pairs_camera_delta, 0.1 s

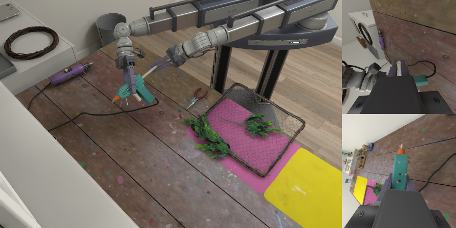R -159 -88 1102, 15 99 2, -59 8 80, 32. L -72 -197 1181, -78 31 54, 53 79 31, 9. Camera 959, 0 -65 -76

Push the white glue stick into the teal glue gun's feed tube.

R: position x=+0 y=-1 z=+0 rotation rx=+0.2 ry=+0.1 rz=-0.1 grip=-31 | L: position x=-6 y=+6 z=-6 rotation rx=+0.0 ry=+0.1 rz=-0.1 grip=-9
